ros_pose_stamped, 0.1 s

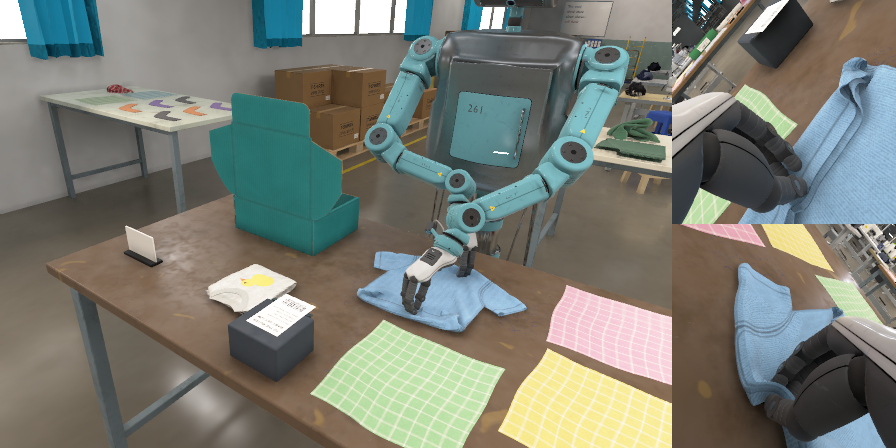R 390 67 813, 3 1 -100, 88 48 4, 5, tips 17 42 120, 21 60 123, 4 63 123. L 618 37 820, 12 -3 -99, -96 26 -12, 6, tips 15 -36 124, 21 -57 126, 4 -57 125. Base. Camera 1418 345 1395, -76 -50 -42, -56 83 3
right_pose: {position: {x: 0.3900, y: 0.0672, z: 0.8135}, orientation: {x: 0.512, y: 0.859, z: 0.015, w: 0.010}}
right_gripper: {position: 0.0048}
right_thumb: {thumb_x: 0.0166, thumb_y: 0.0417, thumb_z: 0.1203}
right_index: {index_x: 0.0207, index_y: 0.0598, index_z: 0.1229}
right_middle: {middle_x: 0.0043, middle_y: 0.0632, middle_z: 0.1233}
left_pose: {position: {x: 0.6184, y: 0.0366, z: 0.8198}, orientation: {x: -0.608, y: 0.791, z: -0.048, w: 0.037}}
left_gripper: {position: 0.0058}
left_thumb: {thumb_x: 0.0151, thumb_y: -0.0364, thumb_z: 0.1245}
left_index: {index_x: 0.0211, index_y: -0.0570, index_z: 0.1257}
left_middle: {middle_x: 0.0039, middle_y: -0.0573, middle_z: 0.1251}
base: {forward: 0.0000, left: 0.0000, turn_left: 0.000}

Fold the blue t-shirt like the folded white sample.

right_pose: {position: {x: 0.3902, y: 0.0671, z: 0.8132}, orientation: {x: 0.512, y: 0.859, z: 0.014, w: 0.010}}
right_gripper: {position: 0.0294}
right_thumb: {thumb_x: 0.0147, thumb_y: 0.0249, thumb_z: 0.1238}
right_index: {index_x: 0.0207, index_y: 0.0698, index_z: 0.1259}
right_middle: {middle_x: 0.0043, middle_y: 0.0702, middle_z: 0.1253}
left_pose: {position: {x: 0.6186, y: 0.0366, z: 0.8191}, orientation: {x: -0.608, y: 0.791, z: -0.048, w: 0.037}}
left_gripper: {position: 0.0061}
left_thumb: {thumb_x: 0.0143, thumb_y: -0.0363, thumb_z: 0.1245}
left_index: {index_x: 0.0211, index_y: -0.0572, index_z: 0.1257}
left_middle: {middle_x: 0.0039, middle_y: -0.0574, middle_z: 0.1258}
base: {forward: 0.0000, left: -0.0002, turn_left: 0.000}
